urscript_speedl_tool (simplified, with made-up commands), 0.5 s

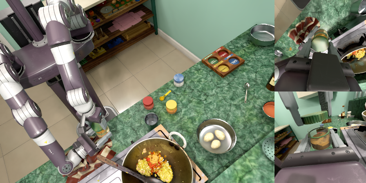R -298 860 432, 72 0 69, 69 1 -72, 63. L -307 793 425, 0 100 0, 97 0 -26, 57. Base. Camera 1050, -13 80 59, 99 16 0

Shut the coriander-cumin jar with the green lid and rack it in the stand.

right: speedl(in_tool([0.000, -0.001, 0.001, 0.00, 0.00, 0.00]), a=5)
right: rq_move(106)
left: speedl(in_tool([0.001, 0.000, 0.014, -0.01, 0.00, -0.05]), a=5)
left: rq_move(126)
set_base([0.000, 0.000, 0.000])
